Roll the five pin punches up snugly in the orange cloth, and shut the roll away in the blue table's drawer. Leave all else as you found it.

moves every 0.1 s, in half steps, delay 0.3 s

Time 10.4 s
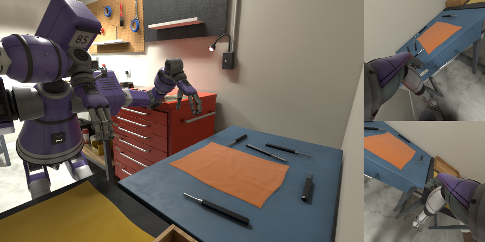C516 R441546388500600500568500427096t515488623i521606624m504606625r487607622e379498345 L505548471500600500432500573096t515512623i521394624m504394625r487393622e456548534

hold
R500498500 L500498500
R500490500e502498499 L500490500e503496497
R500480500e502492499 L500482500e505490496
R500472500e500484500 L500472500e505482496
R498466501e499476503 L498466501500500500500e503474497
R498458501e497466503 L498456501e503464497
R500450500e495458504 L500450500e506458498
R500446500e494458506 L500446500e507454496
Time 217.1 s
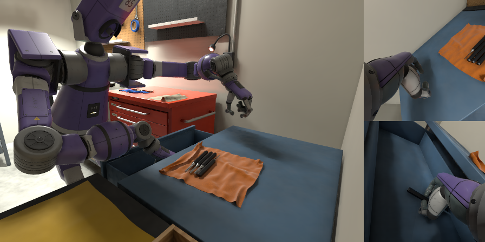C516 R488604422500600500598500519003t518532606i518558608m507543574r490541565e413549361 L553545432500600500433500574015t517475606i517432608m507456575r490460566e513506521

Rm500500497
Ri501495497m500500497r500501498
Rt500504498i501494497m500500497r500501498
hold
Rt501505497i502493496m500501498r500501498
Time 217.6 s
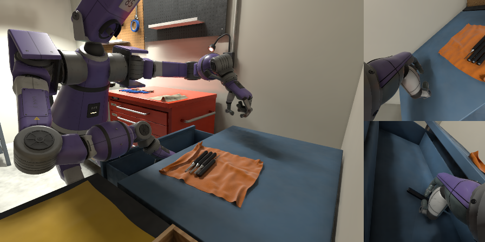C516 R488604422500600500598500519002t518534606i518557607m507544569r490541561e413549361 L553545432500600500433500574015t517475606i517432608m507456575r490460566e513506521

R502500500t501507497i502491496m500501498
R500492500
R498482502t500508496i501490495m500500498r500501498
R493468508500506500500e507490496
R488458511498514500500
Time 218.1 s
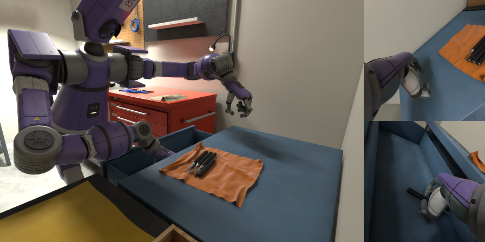C516 R488604422500600500598500519002t518534606i520557608m507545565r490542558e413549361 L553545432500600500433500574015t517475606i517432608m507456575r490460566e513506521

R483446514498522500500
R484436512500528502500
R494418499501538504500
R503408487499546506500e546478515
R511398477500550508500e557468516
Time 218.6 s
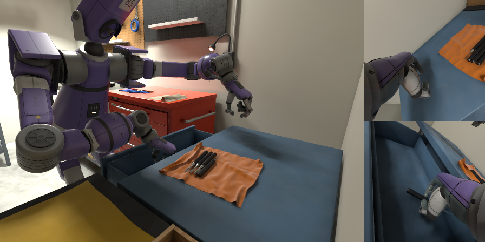C516 R485593424500600500600500508002t518534606i519557608m507544563r490543556e415548361 L553545432500600500433500574015t517475606i517432608m507456575r490460566e513506521

R518394470502554510500e564448511
R533398452503552514500e563410490
R552406436503546516500e558374475
R569426422505538515500e539364471
R580448417506532509500e525386482
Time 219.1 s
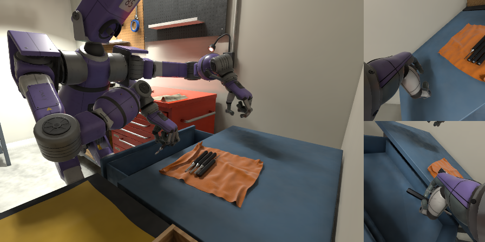C516 R487569419494600503594506466002t518534606i519557608m507544563r490543556e425542364 L553545432500600500433500574015t517475606i517432608m507456575r490460566e513506521

R592474417500528498500e518434498
R595500426491524488500e519480514
R587518438486520483500e521502522
R575526449486516483500e519508522
R547532469489510488500e512512516
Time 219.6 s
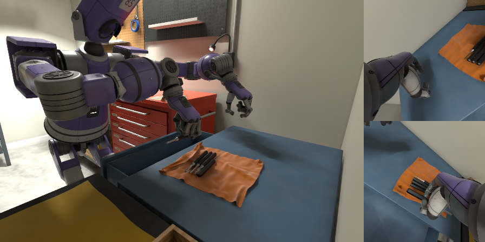C516 R506556400489599508579514440002t518534606i519557608m507544563r490543556e435515360 L553545432500600500433500574015t517475606i517432608m507456575r490460566e513506521

R523532485492504491500
R507522494
hold
hold
hold
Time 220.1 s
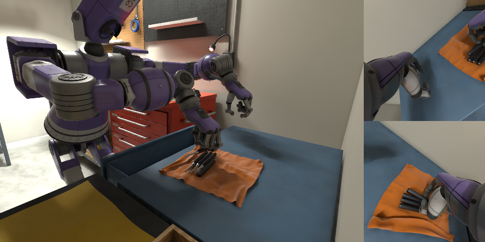C516 R520562390499600500572500431002t518534606i519557608m507544563r490543556e439516364 L553545432500600500433500574015t517475606i517432608m507456575r490460566e513506521

R501512504502500498500
R503524505503500497500
R503528503
R500522502
R500512500
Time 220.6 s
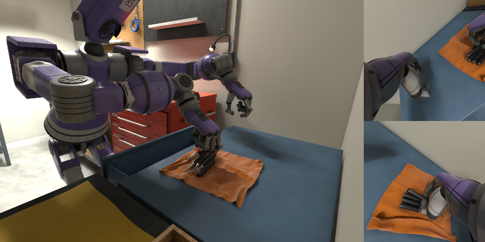C516 R520564390501600500573500431002t518534606i519557608m507544563r490543556e439517364 L553545432500600500433500574015t517475606i517432608m507456575r490460566e513506521

R500504500
hold
hold
Rt501504498i501494497
R500498500t500501500i500499500
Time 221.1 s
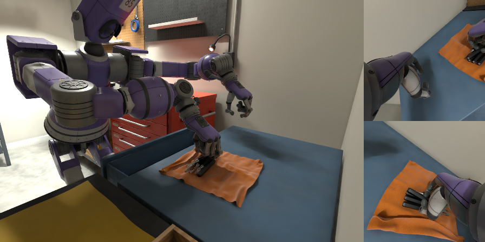C516 R521568390501600501573500431002t518534606i519557608m507544563r490543556e438520365 L553545432500600500433500574015t517475606i517432608m507456575r490460566e513506521

R500490500t500499500i500501500
R500480500t500498500i500502500
R500466500t500497499i500502499
R495456497t500496500i500504500m500500501r500499501 L498502498
R472460486500496500500t500492501i499510499m500499505r500498505 L485506495500498500500
R444474469500490502500t500495501m500500506r500499505e454484449 L469514488
R416488451498486502500m500500506r500499505e423488427 L446522479500496500500
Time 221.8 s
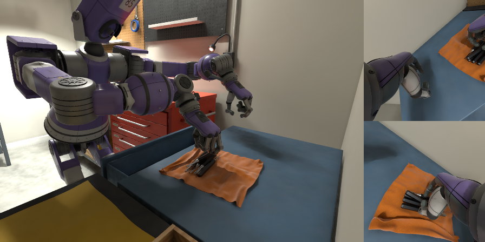C516 R521563390501600501573500431006t518531606i518559608m507544563r490543556e439519365 L553545432500600500433500574015t517475606i517432608m507456575r490460566e513506521

R401498442498482502500m499500506r500499505 L428530471500494500500
R399506442498482502500r500499505 L415538465500492500500
R409506448500484502500m500500503r500499503 L408540463500492500500
R433504463500488502500 L415538465500492500500
R456502477500492502500m500500501 L428530471500494500500
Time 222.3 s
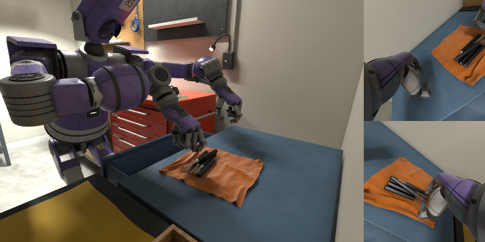C516 R502558380501600500580499440016t518525607i517568607m506544572r490541564e424515351 L541551427500600500430500572015t517475606i517432608m507456575r490460566e514508520

R479502488 L448522478500496500500
Re491492496 L464516487
L484508493500498502500
hold
L500500500
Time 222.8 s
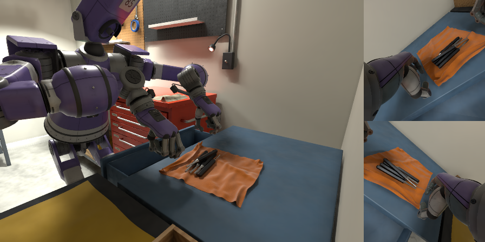C516 R489559373500600500584500446016t518525607i517568607m506544574r490540566e407517342 L522558420501600500427501568015t517475606i517432608m507456575r490460566e516513512

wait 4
L500498500
hold
hold
hold
R497518497500496500500t500501499 L497514497500496500500t500499500i500501500
